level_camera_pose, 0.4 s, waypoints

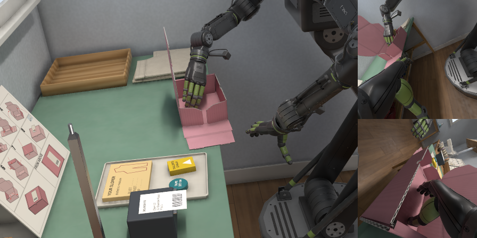R -58 801 1691, -40 91 -6, 8 -3 -100, 78, tips 13 1 124, 20 96 125, 4 94 125, -13 96 122, -27 93 108. L 174 835 1347, -7 99 10, 38 11 -92, 96, tips 15 36 106, 21 -129 107, 4 -130 108, -12 -131 104, -31 -125 83. Base. Camera 1598, -6 46 89, 99 14 0
R486700673460591494508497400078t500500500i500500500m500500500r500500500l500500500 L544709587493599510538511408096t500500500i500500500m500500500r500500500l500500500 B500500500

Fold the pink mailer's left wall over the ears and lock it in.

R486702673460592496507498400079t502499500i500499500l499503498 L539724588490599513536516408096i500500499r500499499l501500501
